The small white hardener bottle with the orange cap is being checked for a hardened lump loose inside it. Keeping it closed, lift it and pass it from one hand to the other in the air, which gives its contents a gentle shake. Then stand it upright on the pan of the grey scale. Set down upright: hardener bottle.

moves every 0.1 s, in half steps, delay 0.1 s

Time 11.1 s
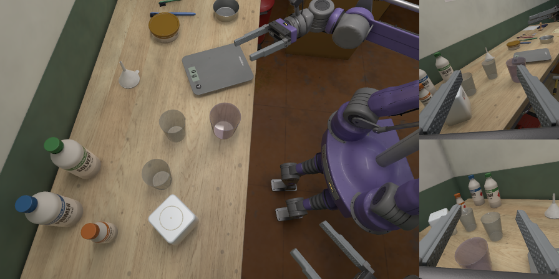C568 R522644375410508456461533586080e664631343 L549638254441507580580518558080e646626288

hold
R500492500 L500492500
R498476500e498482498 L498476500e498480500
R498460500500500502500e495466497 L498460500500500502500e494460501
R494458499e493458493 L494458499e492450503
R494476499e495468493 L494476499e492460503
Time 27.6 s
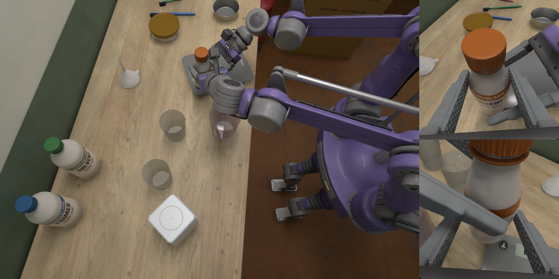C568 R491680377428554457449501586061e627616366 L492667382470554579594500535056e606625290

hold
hold
hold
L500500500500500500511
hold
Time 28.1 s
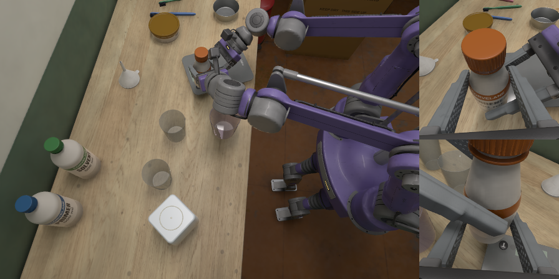C568 R491680377428554457449501586055e627616366 L492667382470553579594500535056e606625290

hold
hold
L500498498
L501496496
L506492487
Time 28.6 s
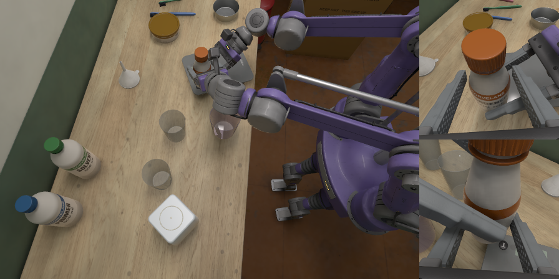C568 R491680377428554457449501586055e627616366 L492666382470553579594500535067e606625290

L509484474
R503500506 L516470456
R509504515500502500500 L523458439
R518510531500506500500 L528452430500500500513
R530516551500510500500 L527452428
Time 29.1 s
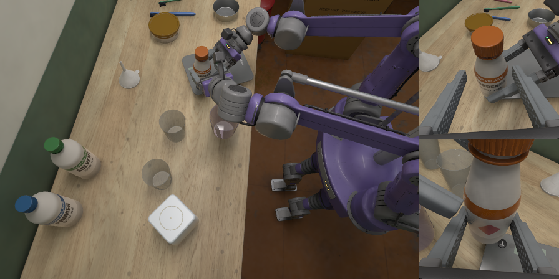C568 R491680378427554457450501586055e627616366 L496660372470553579594500535067e612622286

R542522572502516500500 L524460441
R548528587502520500500 L516474463
R549532591502522500500 L507486482
R546536585502520500500 L501496494
R535544567500516500500 L500500498
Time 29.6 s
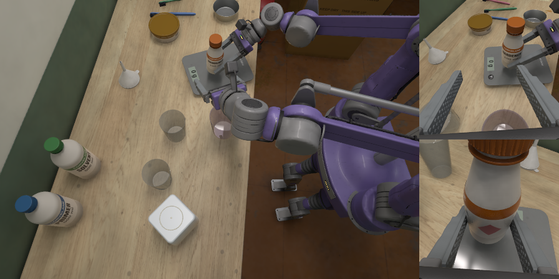C568 R502687397422554469463500593055e631616364 L501651359470553579594500535080e620619281

R522552541500510500500
R510548521
R503538508502502498500
R502526500
R502516498
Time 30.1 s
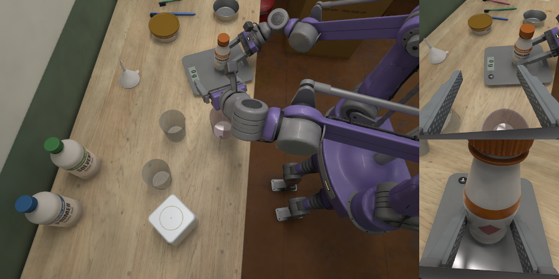C568 R508700408419554476471500596055e626616367 L501651359470553579594500535080e620619281

hold
R500502500
hold
hold
R500500500500500500517
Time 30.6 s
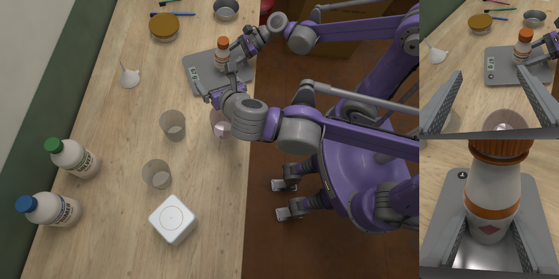C568 R508701408420554476471500596055e626616368 L501651359470553579594500535080e620619281

hold
hold
hold
R500500500500500500508
R502498500
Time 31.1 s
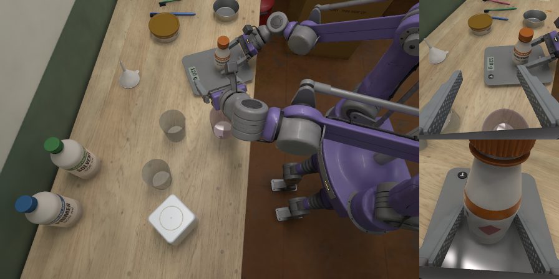C568 R508701408420554476471500596072e626616368 L501651359470553579594500535080e620619281

R506496501
R513490504
R522484508
R539474513
R554464517
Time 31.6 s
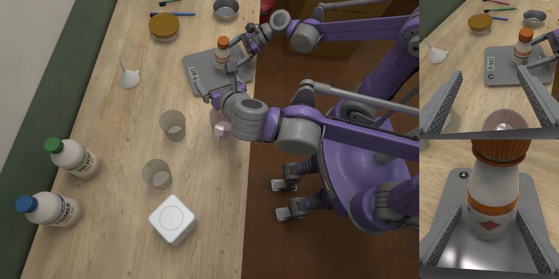C568 R512698409420555476471500596080e630616365 L501651359470553579594500535080e620619281

R566456518
R571450522
R567454520
R554464517
R536476510
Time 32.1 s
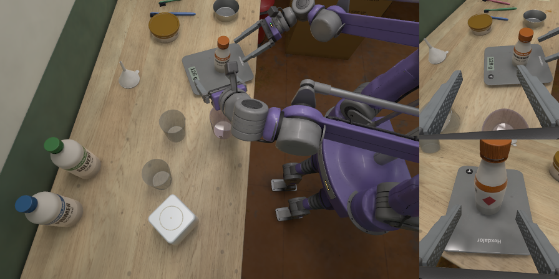C568 R528687414420555476471500596080e638616355 L501651359470553579594500535080e620619281

R521484506
hold
R502498502
hold
hold
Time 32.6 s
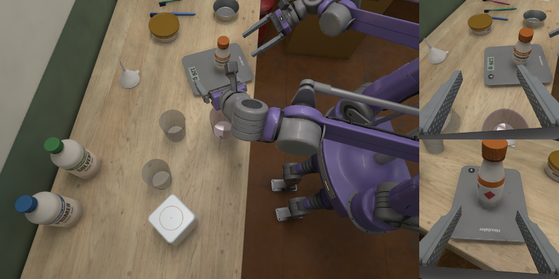C568 R534683415420555476471500596080e640617351 L501651359470553579594500535080e620619281

hold
hold
hold
hold
hold
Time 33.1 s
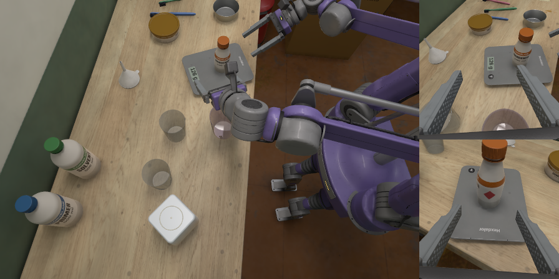C568 R534683415420555476471500596080e640617351 L501651359470553579594500535080e620619281

hold
hold
hold
hold
hold
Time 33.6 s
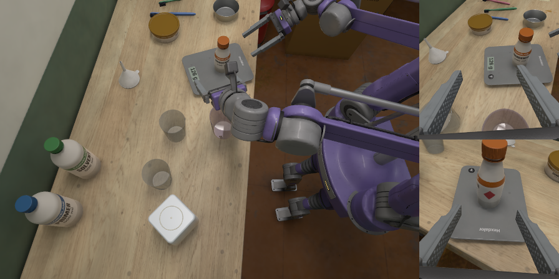C568 R534683415420555476471500596080e640617351 L501651359470553579594500535080e620619281

done
